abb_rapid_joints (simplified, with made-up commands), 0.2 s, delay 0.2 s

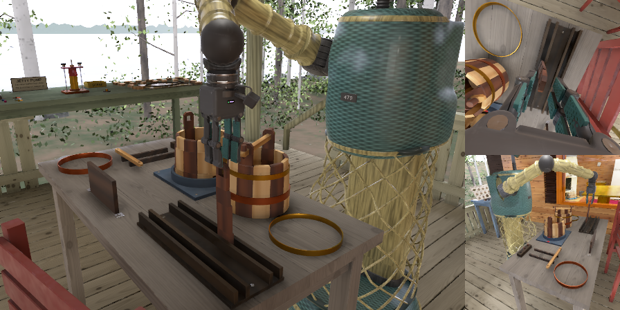R joints 115 8 59 74 -57 -73 -32, 841 103 1017, 0 0 -100, 100 -5 0, 34. Torso joints 623. Base. Camera 1326 687 1271, -63 -71 -32, -75 66 1
MoveAbsJ [114.8,7.6,58.9,74.4,-57.4,-73.0,-32.5], v10, fine, tool0;
g_MoveTo 34.4;
Set_torso [622.7];
Set_base [0.0,0.0,0.0];

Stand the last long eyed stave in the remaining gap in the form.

MoveAbsJ [113.1,7.6,58.7,74.8,-58.8,-71.7,-31.9], v40, fine, tool0;
